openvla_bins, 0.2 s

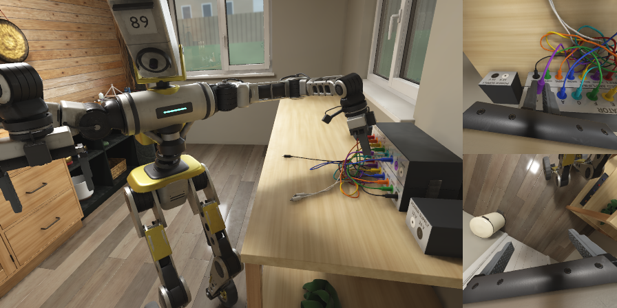R -340 77 512, 6 92 38, 83 -26 49, 110. L 420 -12 823, 37 91 21, 46 -37 81, 12. Base. Camera 507, -6 -92 -38

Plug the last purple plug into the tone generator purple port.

128 128 128 128 128 128 255 140 128 134 126 97 115 1 128 128 128
